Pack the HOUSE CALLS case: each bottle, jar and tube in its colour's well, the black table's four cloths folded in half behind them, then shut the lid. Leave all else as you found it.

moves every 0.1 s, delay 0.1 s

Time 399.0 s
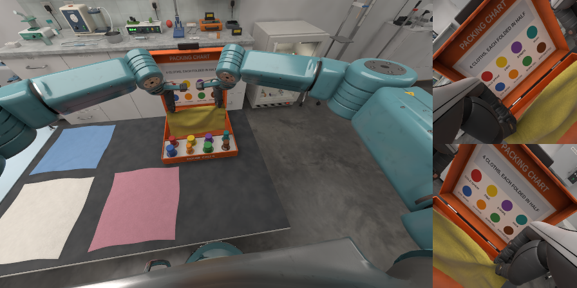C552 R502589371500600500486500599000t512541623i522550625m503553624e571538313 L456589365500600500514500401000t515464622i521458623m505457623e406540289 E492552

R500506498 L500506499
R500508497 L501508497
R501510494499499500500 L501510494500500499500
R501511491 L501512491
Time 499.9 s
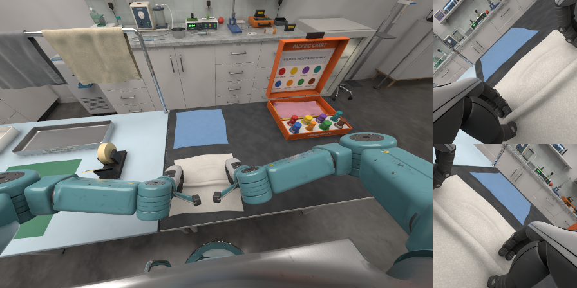C552 R513626308500600500486500599038t515520625i521570625m504574626e588572299 L466627301500600501515501401009t517459619i521441622m504430624e397572273 E492552

R501504496i500495500 L501503495i499509497m500510498
R501504496t500506500i500495500m500499500 L500503496t501489496i499510497m500507499
R501504496t500506500i500495500m500499500 L500503496t501488495i499512496m500507499
R501504496t500507500i500495500 L500504496t502487495i500514496m500507499
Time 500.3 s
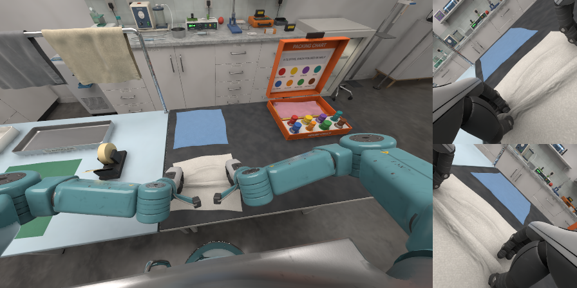C552 R513626307500600500486500599032t515523625i521564625m504577626e589572299 L467627300500600501514501401000t516455619i520441623m504439623e397573273 E492552

R501504496t500507499i500495500m500499499 L500505496t502486494i500515495m500507498
R501504496t500507499i500495500 L500505495i499517494m500507498
R501504497t500507500i500494500 L501505494t502485493
R501504497i500493499 L501505494i499518494
